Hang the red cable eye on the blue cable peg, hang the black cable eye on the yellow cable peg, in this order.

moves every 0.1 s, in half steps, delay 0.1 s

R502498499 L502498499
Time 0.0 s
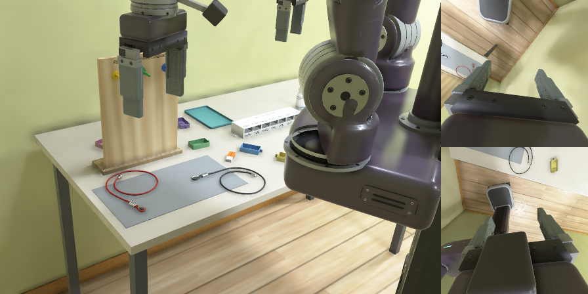C527 R542566534500600499548501588094e581472491 L474564407499600500452500412094e534471403

B502497500
B507488500
B514477500
B521466501
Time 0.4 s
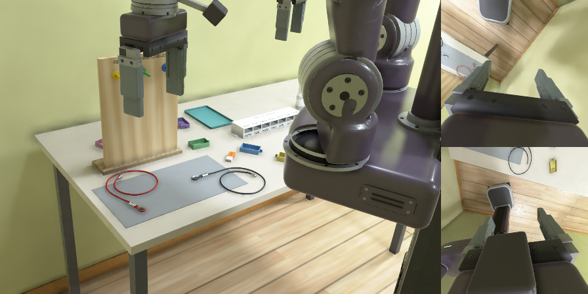C527 R542566536500600500548500588094e581472493 L474565409499600501452501412094e534471406

R499506518 B527458501
B531451501
B533447500
B533447500
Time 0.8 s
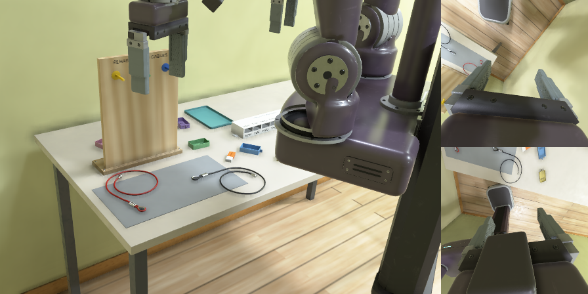C527 R540567560500600499547501588094e579472514 L473564433499600500452500412094e533471426

L500500496 B532448501
B530453501
B525460500
B519470500
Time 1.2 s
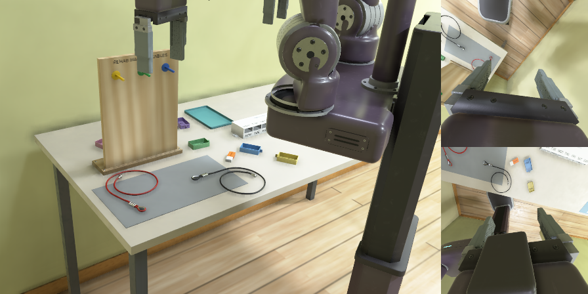C527 R538567587500600499547501588094e577472544 L471564461499600500453500412094e530471456

B513480500
B506491500
hold
hold
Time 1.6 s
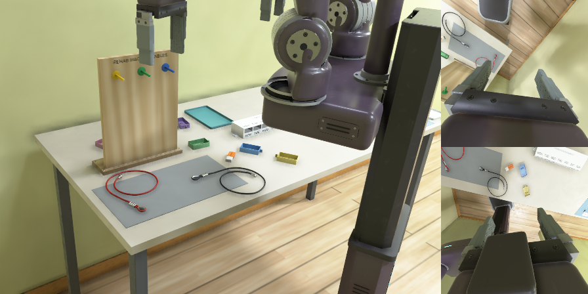C527 R538567594500600499547501588094e577472550 L470564467499600500453500412094e530471462

hold
hold
hold
hold
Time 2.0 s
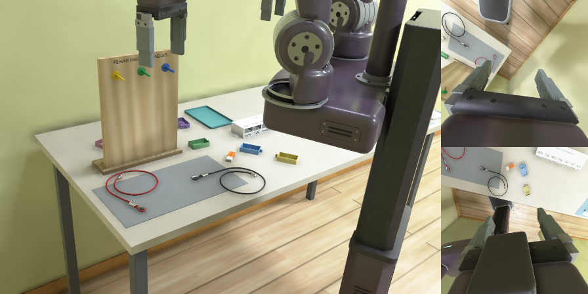C527 R538566592500600499547501588094e577472550 L470564466499600500453500412094e530471462

hold
hold
hold
hold
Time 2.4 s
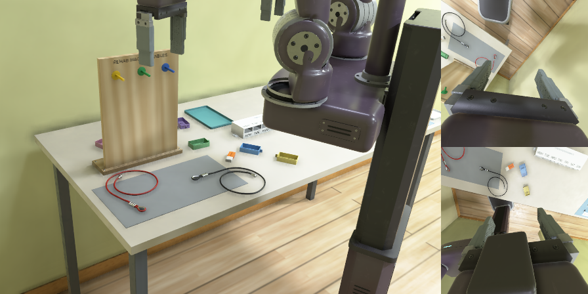C527 R538566593500600499547501588094e577472550 L470564466499600500453500412094e530471462

L494516511500500500460
L485534526499502498460
L476550536499504498460
L472560542500504500476
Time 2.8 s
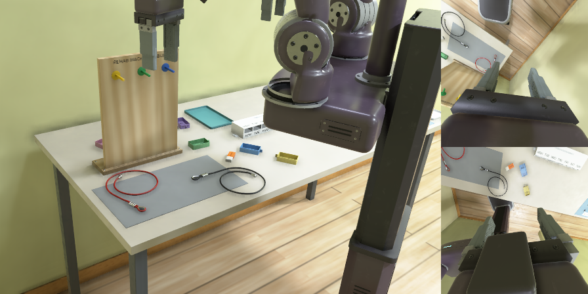C527 R538566592500600499547501588094e577472550 L468571470501600500451500413053e523472463

L468570548500504500500
L466578553
L465582556502504499500
L467582555502504499500
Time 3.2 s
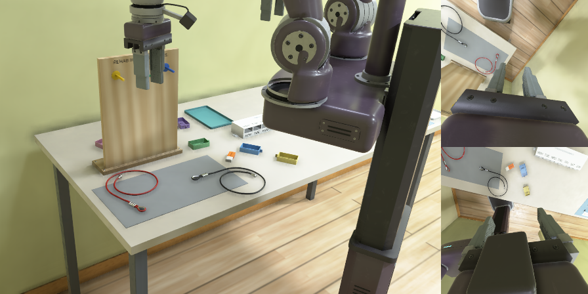C527 R538566592500600500547501588094e577472550 L462585480502600499450500413038e510476468

L467582555501504502500
L467582557501504502500
L469584556501504502500
L470584554501504502500
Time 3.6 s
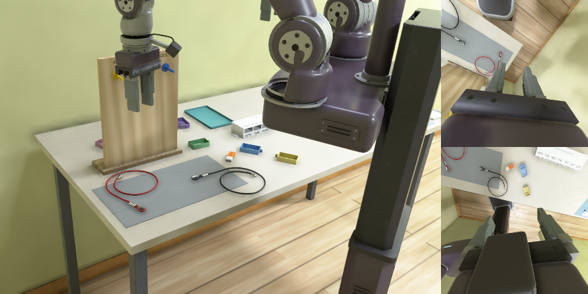C527 R538566593500600500547501588094e577472550 L454605494503600498447500415038e489490480

L470584554503504501500
L470586554503504503500
L471586551502504504500
L476588551502504504500
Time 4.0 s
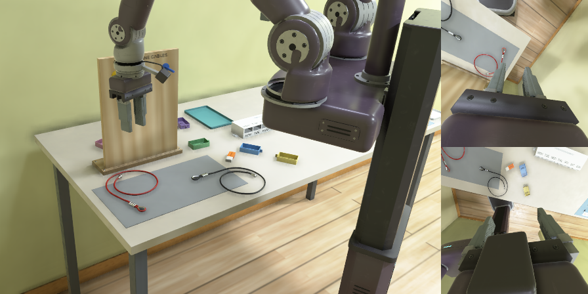C527 R538566593500600500547501588094e577472550 L449622504503600499445500417038e480502488

L477588549502504504500
L478592546502504504500
L478594542503504503500
L480596536503504503500
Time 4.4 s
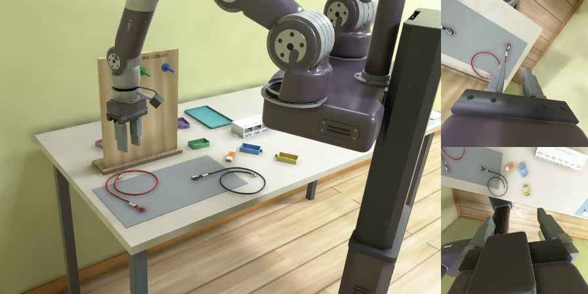C527 R538567593500600499547501588094e577472550 L443644515502600499442500418038e472525499

L486600528
L491602521502504504500
L496592512
L498578505503502503500
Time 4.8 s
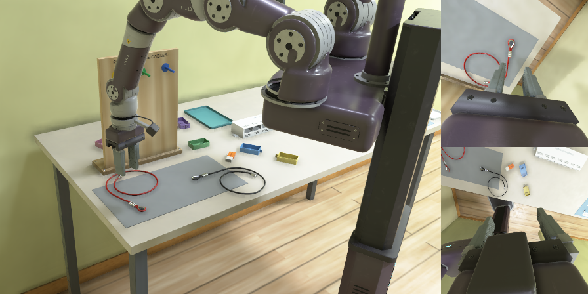C527 R538566593500600499547501588094e577472550 L441662520502600499440500420038e470541502

L500556500503502503500
L502536499
L500520500
L500512500
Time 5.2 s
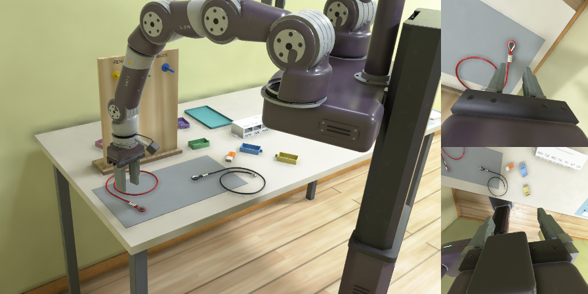C527 R538566593500600499547501588094e577472550 L441673520501600500440500420038e469554503

hold
hold
hold
L502500499
hold
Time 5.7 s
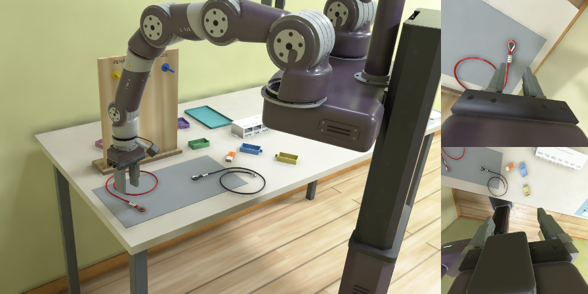C527 R538567593500600499547501588094e577472550 L441675520500600500440500420038e469556503

L505514502500498500500
L510540509501494502500
L511558511499494503500
L508560510498496501500
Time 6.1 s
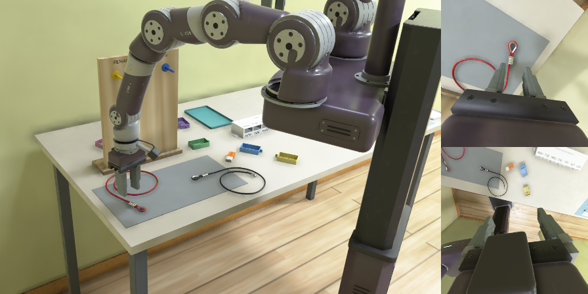C527 R538566593500600499547501588094e577472550 L442681521500600500442500419038e471564504

L507548506500498500500
L504532500
L502516499
hold
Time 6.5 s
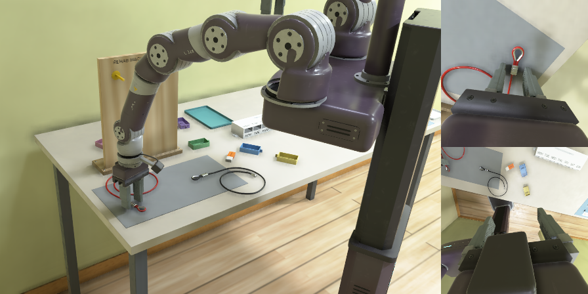C527 R538567593500600499547501588094e577472550 L443689522500600499443500418038e473572503

hold
L502498499501500502462
hold
hold
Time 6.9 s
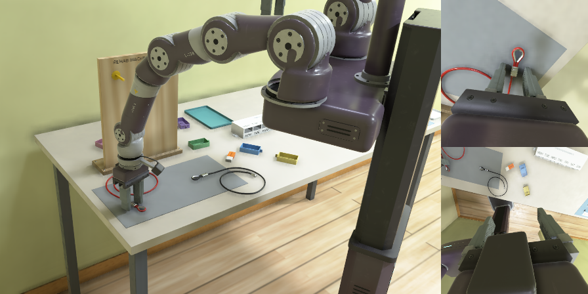C527 R538567593500600499547501588094e577472550 L443690522500600500443500418031e473572503

hold
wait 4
L501496497
hold
hold
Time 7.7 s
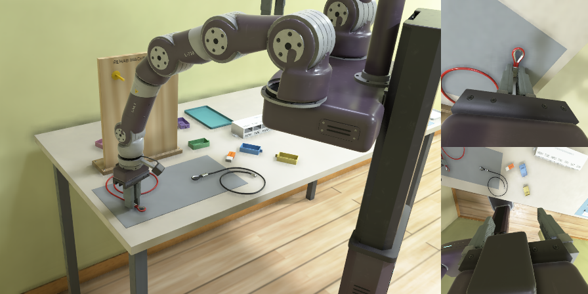C527 R538567593500600499547501588094e577472550 L443690522499600500443499418013e473572503

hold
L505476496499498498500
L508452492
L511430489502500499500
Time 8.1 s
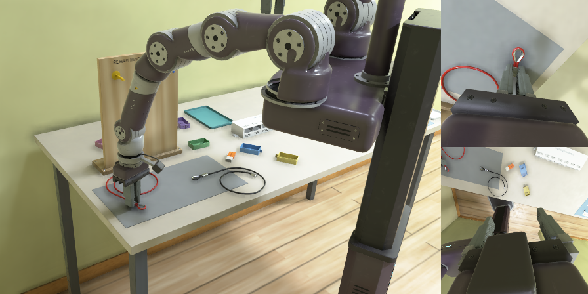C527 R538567593500600499547501588094e577472550 L443687522500600500444500417013e472570504

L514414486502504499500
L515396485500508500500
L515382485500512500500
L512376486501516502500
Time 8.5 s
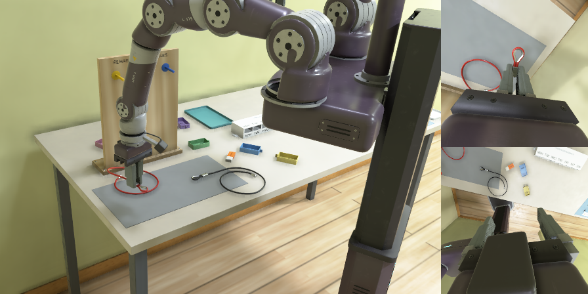C527 R538567593500600499547501588094e577472550 L446668519499600501440500420013e471550504

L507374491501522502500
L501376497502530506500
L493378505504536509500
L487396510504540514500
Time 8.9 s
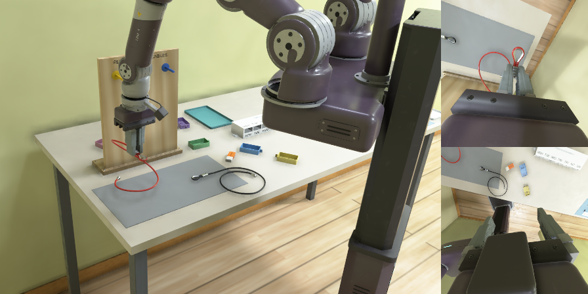C527 R538567593500600499547501588094e577472550 L446642518495600504426498432013e475524501

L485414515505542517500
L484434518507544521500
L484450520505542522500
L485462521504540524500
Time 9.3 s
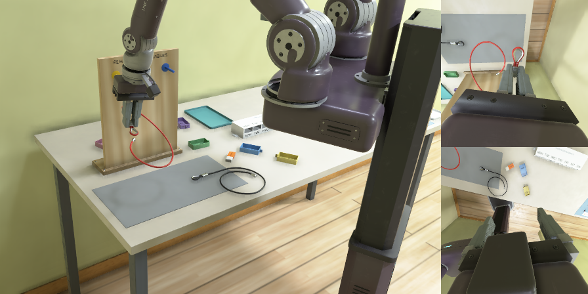C527 R538567593500600499547501588094e577472550 L443625522483598511410489458013e481509497

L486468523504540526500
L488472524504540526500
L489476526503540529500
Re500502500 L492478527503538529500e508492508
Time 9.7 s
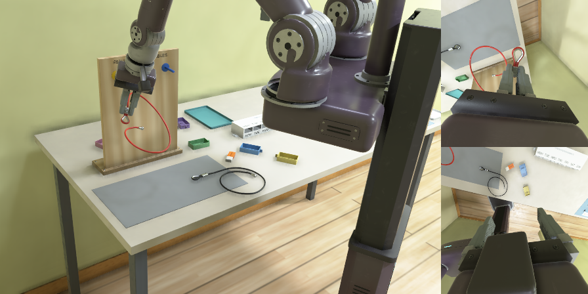C527 R538567593500600499547501588094e577472550 L440619527470593521405472485013e485504497

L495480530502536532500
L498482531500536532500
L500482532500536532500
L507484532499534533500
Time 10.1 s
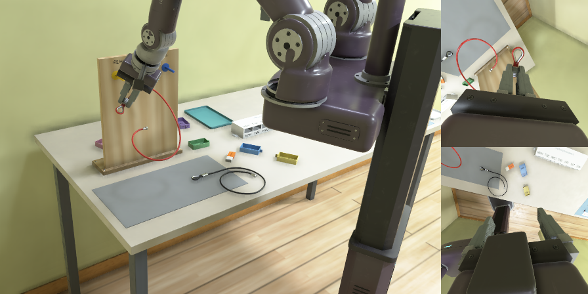C527 R538567593500600499547501588094e577472550 L438615534456584532413451510013e487503498

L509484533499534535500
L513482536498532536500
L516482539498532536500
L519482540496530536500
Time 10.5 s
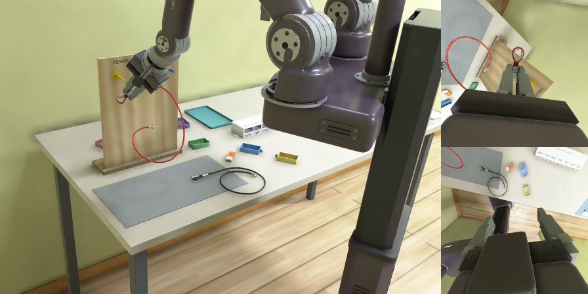C527 R538566593500600499547501588094e577472550 L441611542445572542434431530013e490504501

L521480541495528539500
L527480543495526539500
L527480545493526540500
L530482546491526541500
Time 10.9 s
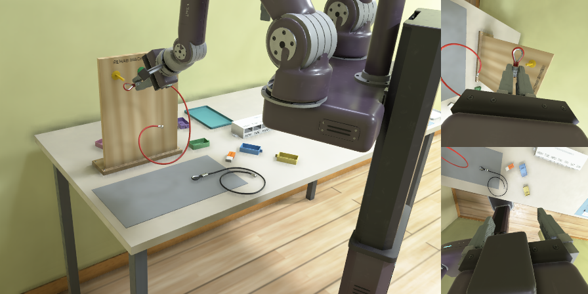C527 R538567593500600499547501588094e577472550 L445608551436557552463418544013e493507507

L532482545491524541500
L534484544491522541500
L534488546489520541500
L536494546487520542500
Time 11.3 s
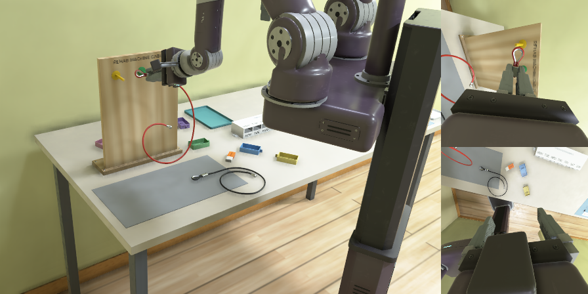C527 R538567593500600499547501588094e577472550 L452604561431541560497416554013e499512515

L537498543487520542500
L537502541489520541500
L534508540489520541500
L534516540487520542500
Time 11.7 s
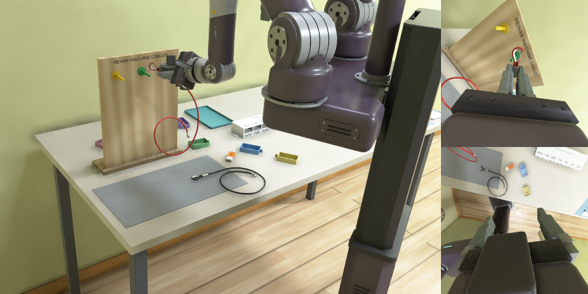C527 R538567593500600499547501588094e577472550 L460605570429525566530426560013e505520523

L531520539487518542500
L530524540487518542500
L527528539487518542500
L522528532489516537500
